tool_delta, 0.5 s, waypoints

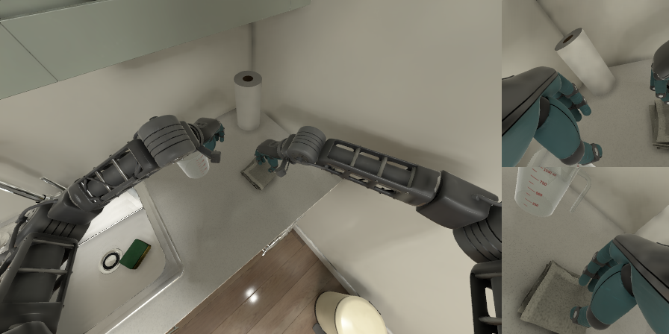R 54 519 332, 0 100 1, -66 0 75, 30, tips 15 24 124, 21 69 125, 4 69 125, -13 70 122. L -103 411 332, 4 98 17, -21 17 -96, 41, tips 15 -19 125, 21 -75 125, 4 -75 125, -12 -76 121. Base. Head 8 58. Camera 1525, 0 85 53, 100 0 0

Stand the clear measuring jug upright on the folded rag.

R434342445500501535501t500500500i500501500m500500500r500499500 L428519515511486442502t500501500i500499500m500499500r500499500 B500500500
